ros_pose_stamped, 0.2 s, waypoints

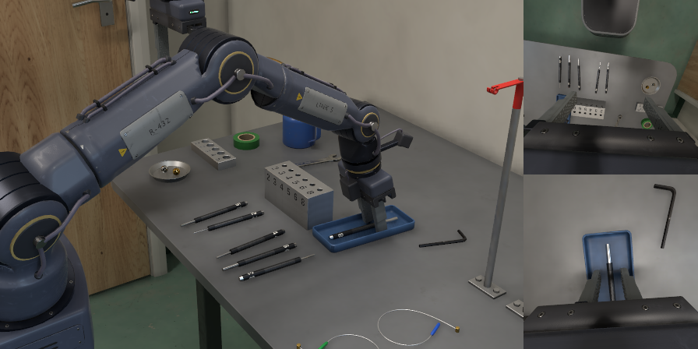R 710 -187 19, 26 -4 -97, -15 -99 0, 32. L 444 42 311, 0 0 -100, 0 100 0, 110. Camera -129 -1014 713, 51 73 -46, 82 -58 -1
right_pose: {position: {x: 0.7095, y: -0.1869, z: 0.0194}, orientation: {x: 0.988, y: -0.076, z: 0.131, w: 0.012}}
right_gripper: {position: 0.0322}
left_pose: {position: {x: 0.4441, y: 0.0423, z: 0.3115}, orientation: {x: 0.001, y: -1.000, z: 0.000, w: 0.000}}
left_gripper: {position: 0.1100}

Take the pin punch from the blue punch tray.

right_pose: {position: {x: 0.7091, y: -0.1864, z: 0.0185}, orientation: {x: 0.988, y: -0.077, z: 0.131, w: 0.012}}
right_gripper: {position: 0.0003}
left_pose: {position: {x: 0.4440, y: 0.0423, z: 0.3117}, orientation: {x: 0.001, y: -1.000, z: 0.000, w: 0.000}}
